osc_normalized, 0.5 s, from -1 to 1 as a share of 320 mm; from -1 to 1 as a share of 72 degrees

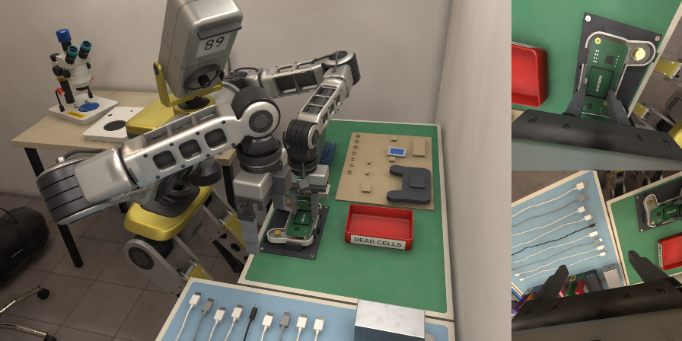R 354 -317 247, 0 0 -100, 0 100 0, 110. L 322 -28 50, 0 0 -100, -99 -11 0, 37. Base. Camera 607 -848 738, -37 75 -54, 92 39 -9

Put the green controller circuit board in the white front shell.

[0.000, 0.000, 0.000, 0.000, 0.000, 0.000, -1.00, -0.001, 0.000, -0.010, 0.000, 0.000, 0.000, 0.38, 0.000, 0.000, 0.000]
